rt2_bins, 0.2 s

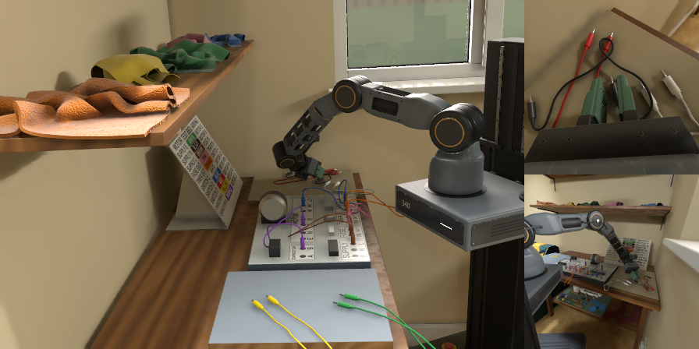R 205 -549 55, -77 -33 -54, -39 92 1, 17. Base. Camera 1025 1191 676, -32 -90 -31, -93 35 -6

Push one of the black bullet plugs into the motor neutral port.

0 128 128 122 127 128 131 208 128 128 128
